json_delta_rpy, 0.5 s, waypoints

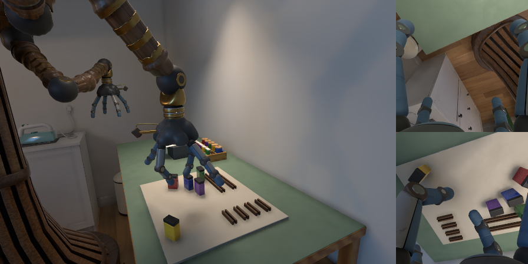R 299 -693 136, 0 0 -100, 99 15 0, 46, tips 0 -33 179, 144 0 160, 0 33 179, -146 0 157. L 447 139 252, 0 0 -100, 0 -100 0, 195, tips 0 110 179, 110 0 179, 0 -110 179, -110 0 179. Base. Camera -55 -1157 409, 67 70 -24, 71 -70 -5

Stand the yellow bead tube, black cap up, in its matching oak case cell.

{"right": {"position": {"x": -85.0, "y": -63.9, "z": -18.7}, "rotation": {"roll": -0.4, "pitch": 0.4, "yaw": 0.4}, "grip": 0.24, "thumb": {"thumb_x": 0.0, "thumb_y": -1.0, "thumb_z": 0.0}, "index": {"index_x": 3.2, "index_y": 0.0, "index_z": -3.2}, "middle": {"middle_x": 0.0, "middle_y": -0.1, "middle_z": 0.0}, "ring": {"ring_x": -0.1, "ring_y": 0.0, "ring_z": -0.1}}, "left": {"position": {"x": 0.0, "y": -0.3, "z": 0.5}, "rotation": {"roll": 0.0, "pitch": -0.1, "yaw": 0.0}}, "base": {"forward": 0.1, "left": -0.1, "turn_left": 0.0}}
